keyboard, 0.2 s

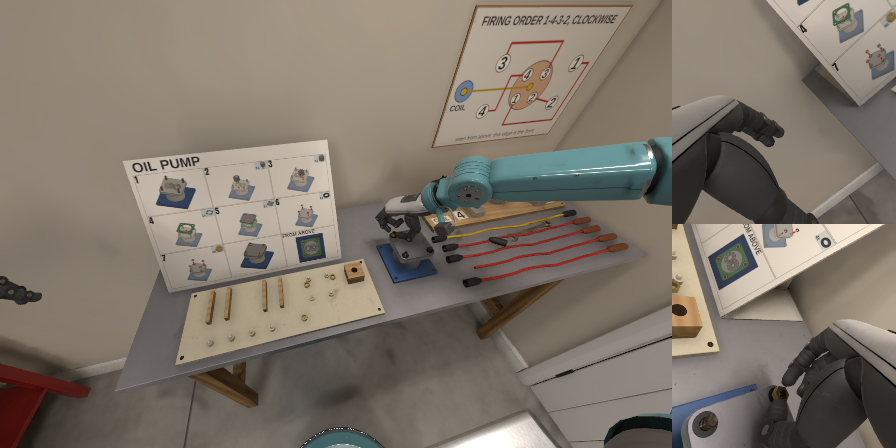R 148 419 388, 1 100 0, -77 1 64, 8, tips 17 30 107, 18 64 108, 7 44 74. L -473 331 116, 0 100 0, 25 0 -97, 96, tips 15 12 123, 21 -106 124, 4 -106 125. Base. Head -14 44. Camera 481, 0 70 71, 100 0 0

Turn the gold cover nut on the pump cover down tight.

R> a1 q13
